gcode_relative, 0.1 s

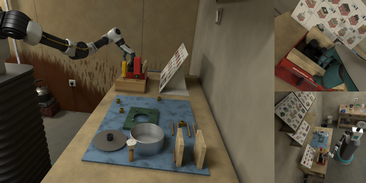R 554 -584 138, 0 4 -100, 5 -100 -4, 23, tips 15 26 125, 22 65 126, 4 65 125, -13 65 122, -27 62 110. Base. Camera -778 -841 505, 91 13 -40, 15 -99 3

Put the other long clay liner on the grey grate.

G91 G1 X0.0 Y0.0 Z0.0 A0.0 B0.0 C0.0 S27.5
M100 (thumb) 0.0 1.3 0.2
M100 (index) -0.1 -1.5 0.0
M100 (little) 0.0 1.1 0.0
